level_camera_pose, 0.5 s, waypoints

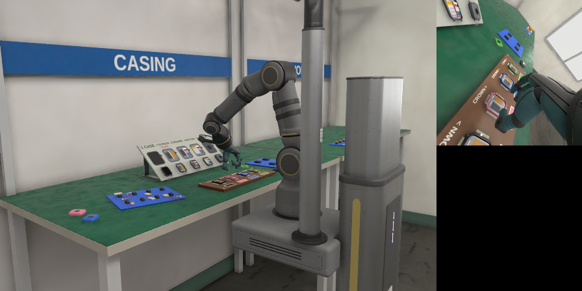R 47 317 1409, 0 100 -1, 72 1 69, 24, tips 13 14 91, 13 65 92, 5 36 62. Base. Camera 364, 0 15 99, 100 2 0
R512579602500600499572501569024t500500500i500500500m500500500 B500500500

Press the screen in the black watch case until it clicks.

R512578603500600499572501569021t520512503i500515505m499499512
